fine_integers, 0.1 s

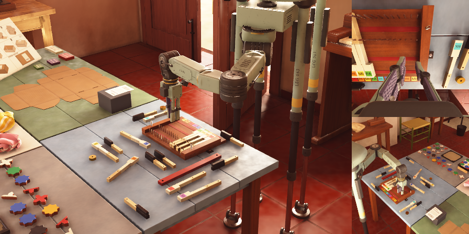R 458 -277 65, 0 1 -100, -36 -93 -1, 24. Base. Camera 2043 743 999, -76 -48 -45, -52 85 -3
45783,-27685,6459,-30835,5685,38,2365,0,0,0

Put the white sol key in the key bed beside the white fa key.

42086,-33094,6459,-30865,5743,14,2364,-27,-2,-1
